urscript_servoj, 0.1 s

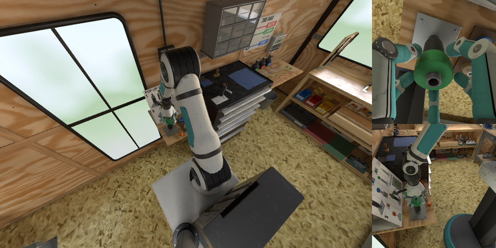R joints 8 37 109 0 34 121, 557 -70 138, -1 0 -100, -64 -77 0, 65, tips 0 -40 146, 39 -13 147, 24 33 147, -24 32 146, -38 -12 146. Torso joints 776. Camera 3 146 912, 48 -32 -82, -55 -83 0
servoj([0.1408, 0.6406, 1.9049, -0.0002, 0.6008, 2.1185])
rq_move(150)
set_thumb([0.000, -0.040, 0.146])
set_index([0.039, -0.013, 0.147])
set_middle([0.024, 0.033, 0.147])
set_ring([-0.024, 0.032, 0.146])
set_little([-0.038, -0.012, 0.146])
set_torso([0.776])

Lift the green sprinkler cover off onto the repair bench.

servoj([0.1407, 0.6407, 1.9050, -0.0007, 0.6004, 2.1141])
rq_move(154)
set_thumb([0.000, -0.037, 0.146])
set_index([0.036, -0.011, 0.147])
set_middle([0.022, 0.031, 0.147])
set_ring([-0.023, 0.031, 0.146])
set_little([-0.036, -0.012, 0.146])
